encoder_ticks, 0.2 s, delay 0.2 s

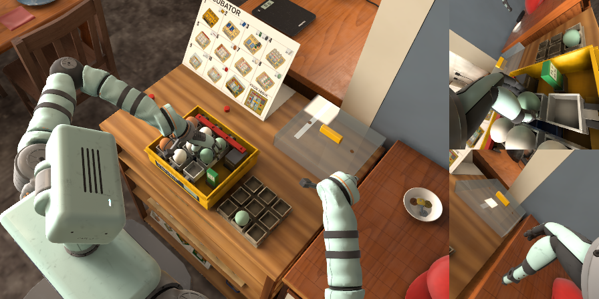R joints 53 60 -29 103 83 -100 72, 560 -280 1044, 0 0 -100, 100 0 0, 81, tips 12 -9 103, 18 87 105, 3 88 105. L joints 77 64 -86 117 65 -44 54, 464 114 934, 4 -3 -100, -71 70 -5, 35, tips 12 -15 104, 18 -62 105, 3 -63 105. Torso joints 279. Base. Camera 6 -380 1999, 40 37 -84, 68 -74 0
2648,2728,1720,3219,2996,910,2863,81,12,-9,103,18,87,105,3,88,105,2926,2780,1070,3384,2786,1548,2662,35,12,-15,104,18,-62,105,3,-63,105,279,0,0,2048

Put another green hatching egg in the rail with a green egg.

2648,2728,1720,3219,2997,910,2863,81,12,-9,103,18,87,104,3,88,105,2926,2779,1070,3383,2786,1549,2662,39,12,-12,104,18,-64,105,3,-64,105,279,0,0,2048
